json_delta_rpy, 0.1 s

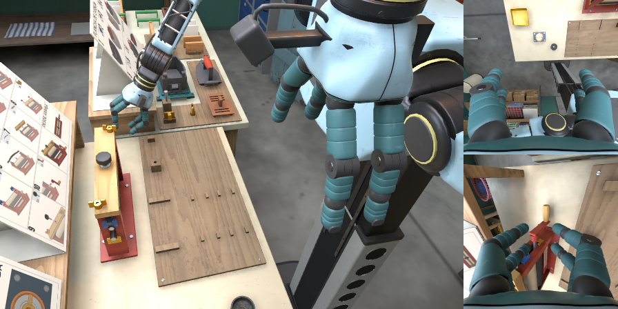R 499 -373 946, 50 15 -85, -86 -4 -51, 34, tips 19 -25 131, 19 25 131, -19 25 131, -19 -25 131. L 272 281 1418, 0 0 -100, 0 -100 0, 112, tips 19 66 131, 19 -66 131, -19 -66 131, -19 66 131. Base. Camera 418 487 1636, -21 -69 -69, -97 22 7

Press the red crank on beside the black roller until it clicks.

{"right": {"position": {"x": -10.4, "y": 3.3, "z": 19.0}, "rotation": {"roll": 0.2, "pitch": 0.5, "yaw": 0.6}}}
